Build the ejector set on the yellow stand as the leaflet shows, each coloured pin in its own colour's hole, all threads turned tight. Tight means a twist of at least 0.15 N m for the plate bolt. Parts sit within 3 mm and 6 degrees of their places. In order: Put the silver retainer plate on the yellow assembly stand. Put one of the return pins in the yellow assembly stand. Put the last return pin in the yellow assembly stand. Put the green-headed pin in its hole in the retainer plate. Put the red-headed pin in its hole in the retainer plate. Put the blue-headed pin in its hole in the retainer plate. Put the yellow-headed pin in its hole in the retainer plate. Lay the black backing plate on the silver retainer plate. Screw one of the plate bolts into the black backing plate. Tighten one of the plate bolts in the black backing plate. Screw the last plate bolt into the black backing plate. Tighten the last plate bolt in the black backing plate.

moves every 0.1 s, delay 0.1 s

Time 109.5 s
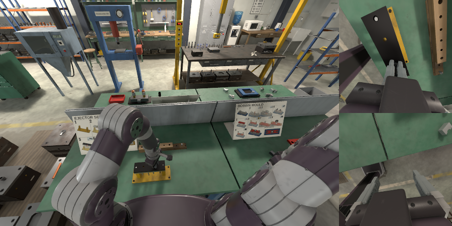C544 R623652305499600499600501502094e580547280 L479679326500600500552500585011e470557302

L499500498500560500500
L498500498500559501500
L498500498500559501500
L498500498500560501500
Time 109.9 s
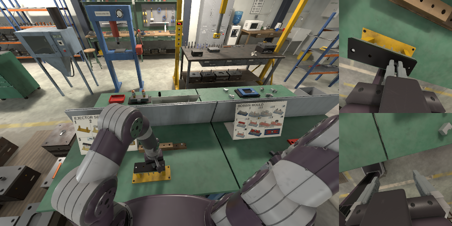C544 R623652305499600499600501502094e580547280 L479679326500600500599500515011e469557302

L498500498500559501500
L498500498500560501500
L497500498500560501500
L497500498500559501500
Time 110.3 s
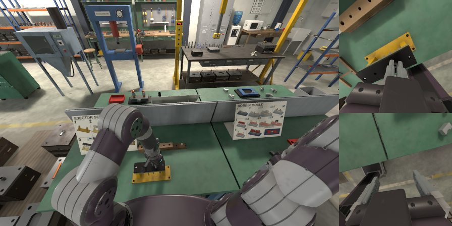C544 R623652305499600499600501502094e580547280 L479679326500600500575500434011e469557302

L497500498500559501500
L497500498501559501500
L497500498501559501500
L497500499500560501500
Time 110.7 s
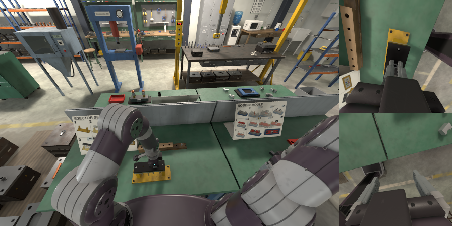C544 R623652305499600499600501502094e580547280 L479679326500600500499500400011e469557302

L497500499500559501500
L497500499501559501500
L497500499501559501500
L497500499501560501500
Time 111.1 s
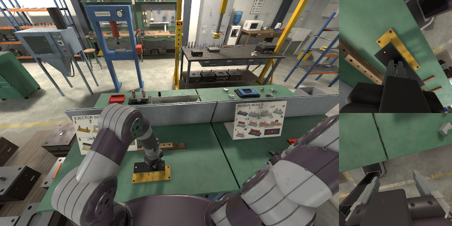C544 R623652305499600499600501502094e580547280 L479679326500600500423500436011e469557302

L497500499500560500500
L497500499500546500500
L498500499500523501500
hold
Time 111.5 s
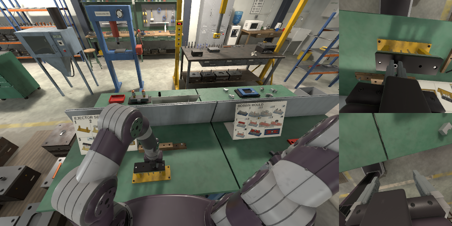C544 R623652305499600499600501502094e580547280 L479679326501600500400501504011e469557302

L498500500500501500500
hold
hold
hold
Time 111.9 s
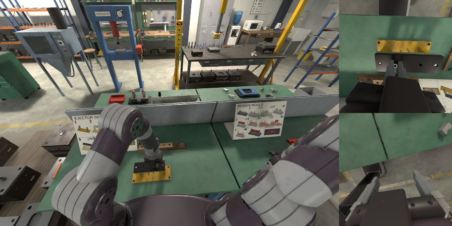C544 R623652305499600499600501502094e580547280 L479679326500600500400500507011e469557302

L498500500501499500510
hold
hold
L499499499500500500500
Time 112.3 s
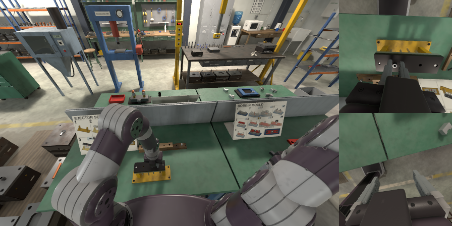C544 R623652305499600499600501502094e580547280 L478679326500600500400500506021e469557302

L499499499500487500500
L499499499500464500500
L499499499500447499500
L499499499500441499500
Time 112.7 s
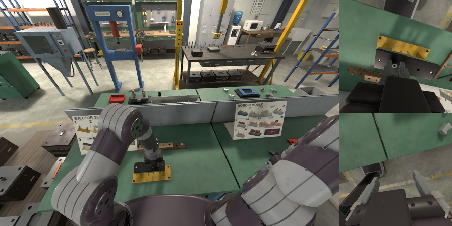C544 R623652305499600499600501502094e580547280 L478679326500600500404500473021e469557302

L499499499499440500500
L499500500499440500500
L499500500500440499500
L499499499500440499500
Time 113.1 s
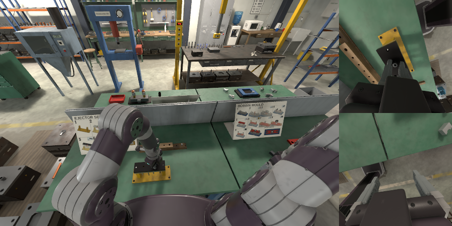C544 R623652305499600499600501502094e580547280 L479679326500600500459500409021e470557302

L499499499500440500500
L499499499499440500500
L499500499499440499500
L499500499500440499500
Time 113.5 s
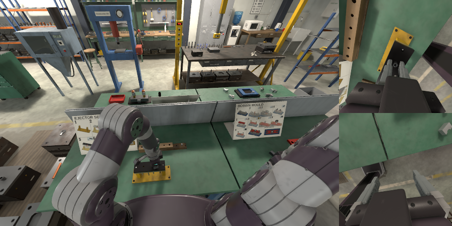C544 R623652305499600499600501502094e580547280 L479679326500600500544500410021e470557302

L499499499500440500500
L499499499500441500500
L499499499500441499500
L499499499500440499500
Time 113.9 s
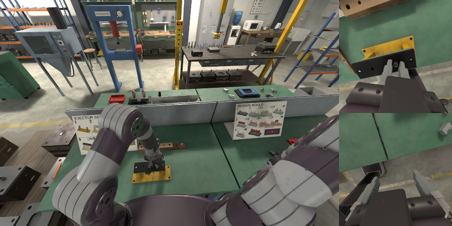C544 R623652305499600499600501502094e580547280 L479679326500600500597500476021e470557302

L499499499500440499500
L499500499500440499500
L499500499500441499500
L499499499499441499500
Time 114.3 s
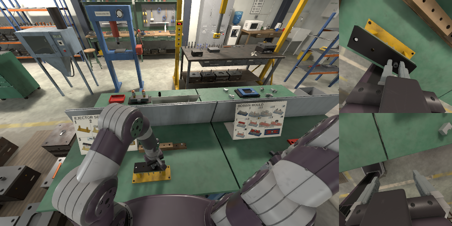C544 R623652305499600499600501502094e580547280 L479679326500600500581500559021e470557302

L499499499499440499500
L499499499500440500500
L499499499500440500500
L499499499500441499500
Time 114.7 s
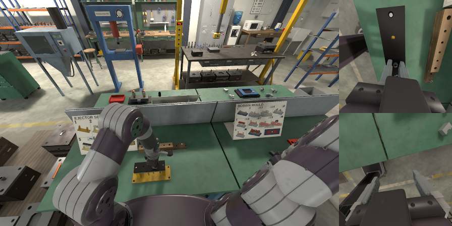C544 R623652305499600499600501502094e580547280 L479679326500600500507500600021e470557302

L499499499500453499500
L498500499500476500500
hold
hold
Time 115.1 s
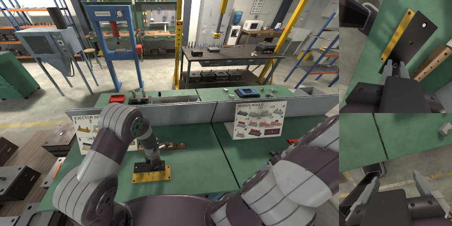C544 R623652305499600499600501502094e580547280 L478679326500600500454500589021e470556302

hold
L499499499500501500479
hold
hold
hold
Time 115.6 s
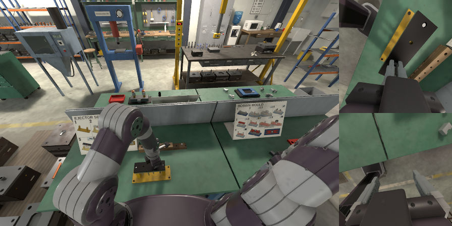C544 R623652305499600499600501502094e580547280 L479679326500600500455500589011e470557302

L499499499500512500500
L499499499501535500500
L499499499501552500500
L499499499500558500500
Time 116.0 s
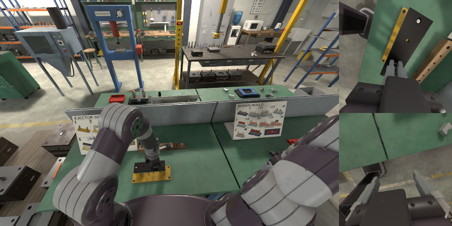C544 R623652305499600499600501502094e580547280 L479679326500600500476500597011e470557302

L499499499500557500500
L499499498500558501500
L499499498501558501500
L499499498500558500500
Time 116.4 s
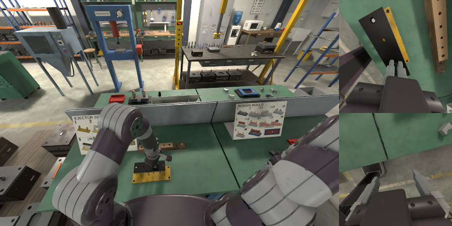C544 R623652305499600499600501502094e580547280 L479679326500600500557500582011e470557302

L499499498500558500500
L499500497500558501500
L498500497500558501500
L498500497500558501500
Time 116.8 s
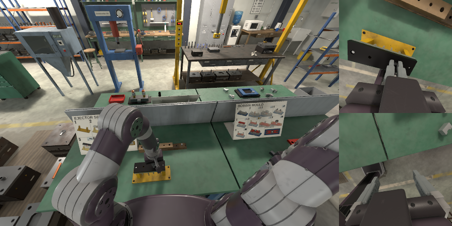C544 R623652305499600499600501502094e580547280 L479679326500600501599500512011e470557302

L498500497500557501500
L497500497500558501500
L497500497500559501500
L497500498500558501500
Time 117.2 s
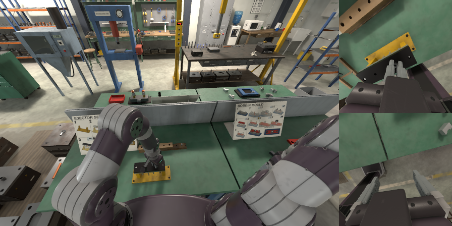C544 R623652305499600499600501502094e580547280 L479679326501600501575500433011e469557302

L496500498500557501500
L496500498500558501500
L496500498501558502500
L496500499501558501500
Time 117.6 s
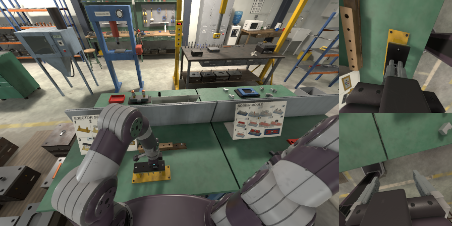C544 R623652305499600499600501502094e579547280 L479679326501600500499500400011e469557302

L496500499501558501500
L497500499501558501500
L497500499501546501500
L498500498500524501500
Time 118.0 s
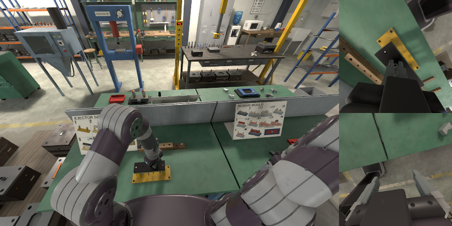C544 R623652305499600499600501502094e580547280 L479679326501600500425501434012e469557302

hold
hold
hold
L498500498499500500514
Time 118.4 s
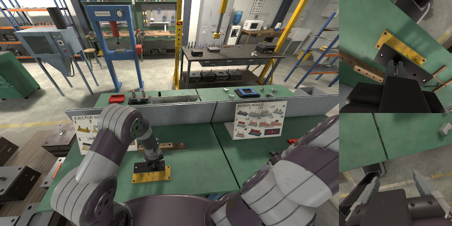C544 R623652305499600499600501502094e580547280 L478679326500600501413500451012e469557302

hold
L499499498500499500500
hold
L500496500500499500500
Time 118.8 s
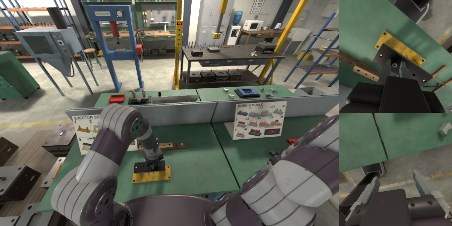C544 R623652305499600499600501502094e580547280 L479679326500600500413500451026e469557302

L500491501500498500500
L502486503500491500500
L506483507500481500500
L510486512500469500500
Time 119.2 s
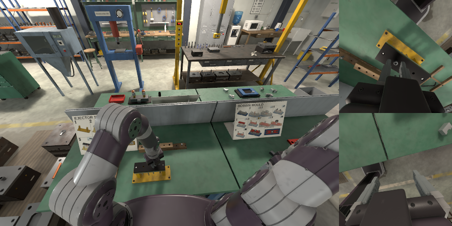C544 R623652305499600499600501502094e580547280 L479676327500600500416500446026e469555300

L514494516500459499500
L516501519500453499500
L517504520499451499500
L517506520500452499500
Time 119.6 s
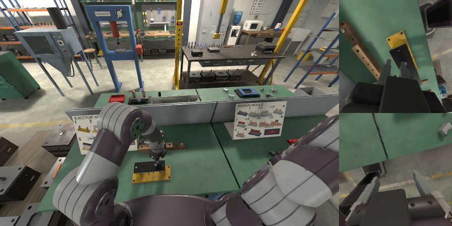C544 R623652305499600499600501502094e580547280 L485673334500600500457500410026e471555301

L517506520500451500500
L516506518500451500500
L517506519500451499500
L517507519500451499500
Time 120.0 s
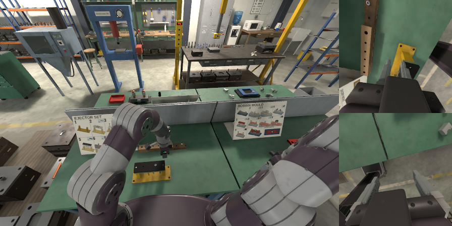C544 R623652305499600499600501502094e580547280 L492675342499600500526500403026e476561307

L516507519500452499500
L517506520501451499500
L517506519501451499500
L517506519500451499500
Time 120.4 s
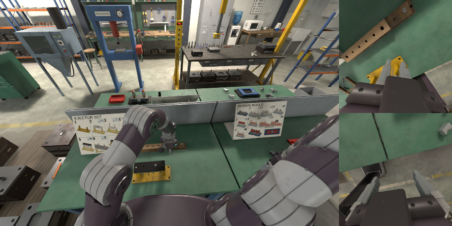C544 R623652305499600499600501502094e580547280 L499679351500600500583500444026e480567312

L517506519500451499500
L517506520500450499500
L516506519500451500500
L516506519500452500500
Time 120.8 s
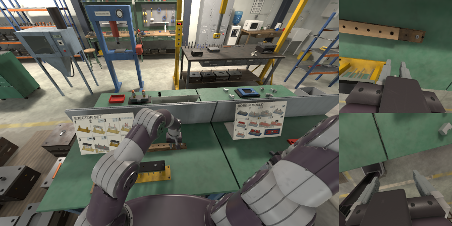C544 R623652305499600499600501502094e580547280 L507681360500600499599500513026e484575317

L517506519501452499500
L517507519501451499500
L517509519500451499500
L516512519500453499500
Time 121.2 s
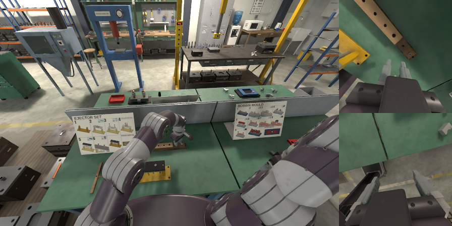C544 R623652305499600499600501502094e580547280 L514685368500600499567501574026e488584321

L515518518501456499500
L512524515501463500500
L509528511501472500500
L506530507501481499500
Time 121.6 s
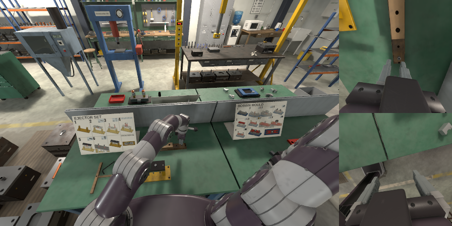C544 R623652305499600499600501502094e580547280 L521692376500600499510501599026e491598325

L503528503501489499500
L500523501
L500516500501499499500
L499509499
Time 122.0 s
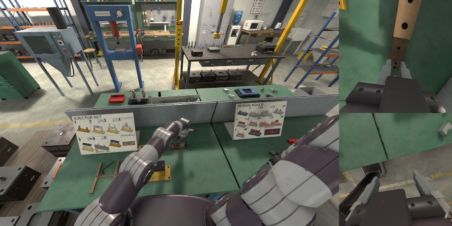C544 R623652305499600499600501502094e580547280 L522704378500600499491501600026e493612326

hold
L499500499
hold
hold
hold
